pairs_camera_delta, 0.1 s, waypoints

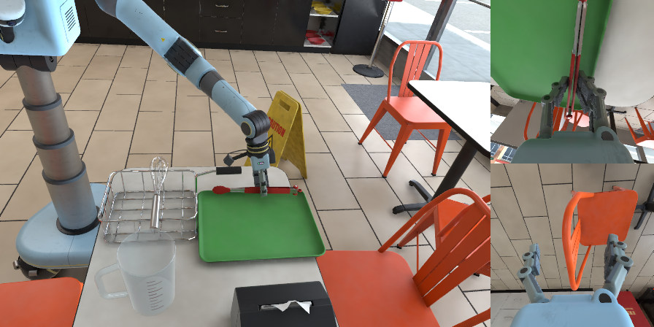R -895 86 754, -9 78 62, 99 -1 16, 104. L 56 89 1061, 12 87 48, -12 -47 88, 13. Camera 1509, 9 -78 -62

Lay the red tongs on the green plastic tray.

R: position x=-1 y=-1 z=+0 | L: position x=-1 y=+7 z=+3 rotation rx=-0.2 ry=-0.4 rz=-0.8 grip=-6
